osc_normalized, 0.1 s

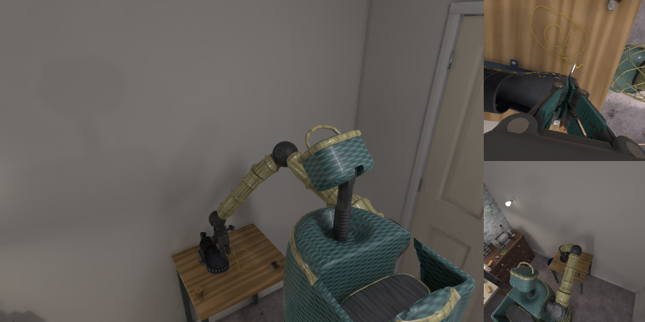R 708 144 155, -1 -10 -99, -100 1 1, 1. Camera -470 522 1313, 82 -35 -45, -42 -91 -5

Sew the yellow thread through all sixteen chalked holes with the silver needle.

[-0.012, 0.052, -0.064, 0.000, 0.000, 0.000, 1.00]
